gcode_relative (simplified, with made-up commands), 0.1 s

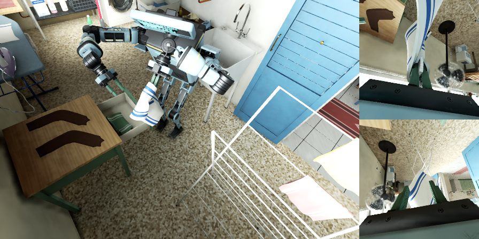R 547 -89 1045, 6 76 -64, -100 1 -8, 51. L 539 138 1187, 70 0 -71, -1 100 -1, 3. Base. Camera 1054 501 1806, -55 -21 -81, -47 87 10

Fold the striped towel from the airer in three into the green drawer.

T2 G91 G1 X0.0 Y0.0 Z0.0 A0.0 B0.0 C0.0 S0.0
M100 (base) -2.5 -3.1 -3.3
